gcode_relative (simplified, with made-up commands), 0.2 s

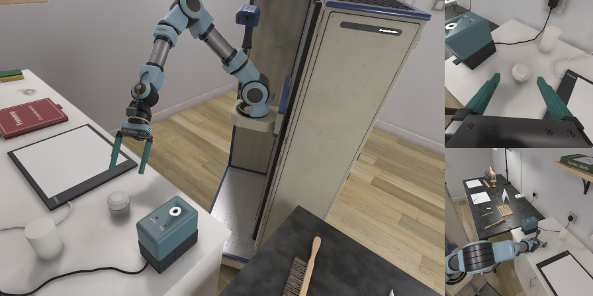R 706 -420 120, 77 10 -63, 11 -99 -2, 80. Camera 1217 -34 671, -78 -16 -60, -26 96 9

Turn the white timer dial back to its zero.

G91 G1 X8.4 Y-0.9 Z-2.6 A0.8 B5.7 C-3.3 S80.0
